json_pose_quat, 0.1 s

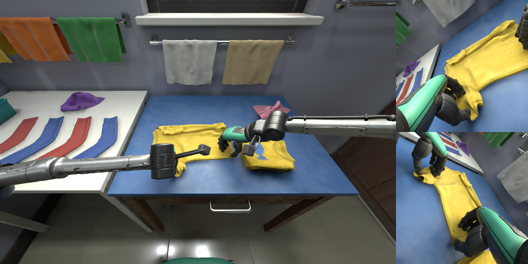R 517 -118 766, 1 1 -100, 67 74 1, 28, tips 15 25 124, 21 67 125, 4 67 125, -12 68 121, -28 70 109. L 453 92 766, 0 0 -100, -95 -31 0, 33, tips 15 -22 124, 21 -70 125, 4 -70 125, -13 -71 122, -27 -73 110. Base. Head 0 33. Camera 182 0 1216, 70 0 -71, 0 -100 0
{"right": {"position": [0.517, -0.118, 0.766], "rotation": [0.001, 0.361, 0.932, 0.005], "gripper": 0.028, "thumb": [0.015, 0.025, 0.124], "index": [0.021, 0.067, 0.125], "middle": [0.004, 0.067, 0.125], "ring": [-0.012, 0.068, 0.121], "little": [-0.028, 0.070, 0.109]}, "left": {"position": [0.453, 0.092, 0.766], "rotation": [0.002, -0.808, 0.589, 0.000], "gripper": 0.033, "thumb": [0.015, -0.022, 0.124], "index": [0.021, -0.070, 0.125], "middle": [0.004, -0.070, 0.125], "ring": [-0.013, -0.071, 0.122], "little": [-0.027, -0.073, 0.110]}, "base": [0.000, 0.000, 0.000], "head": [-0.001, 0.577]}

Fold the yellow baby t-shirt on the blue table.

{"right": {"position": [0.517, -0.117, 0.763], "rotation": [0.000, 0.361, 0.933, 0.005], "gripper": 0.020, "thumb": [0.015, 0.029, 0.124], "index": [0.021, 0.062, 0.125], "middle": [0.004, 0.062, 0.125], "ring": [-0.012, 0.063, 0.121], "little": [-0.028, 0.065, 0.109]}, "left": {"position": [0.454, 0.093, 0.762], "rotation": [0.001, -0.808, 0.590, 0.002], "gripper": 0.026, "thumb": [0.015, -0.026, 0.124], "index": [0.021, -0.065, 0.125], "middle": [0.004, -0.067, 0.125], "ring": [-0.013, -0.066, 0.122], "little": [-0.027, -0.068, 0.110]}}
